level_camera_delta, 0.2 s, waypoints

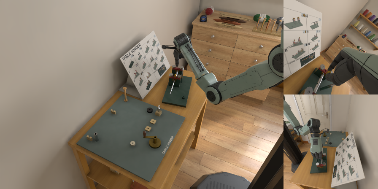R 218 817 1231, 1 100 3, 25 -3 97, 1, tips 19 41 148, 22 66 150, 8 54 76, -13 52 68. Base. Camera 976, -1 66 75, 100 2 0

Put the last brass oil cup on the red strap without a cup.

R510514522501504500499t502515496i503485495m500500500r500500500 B500500500
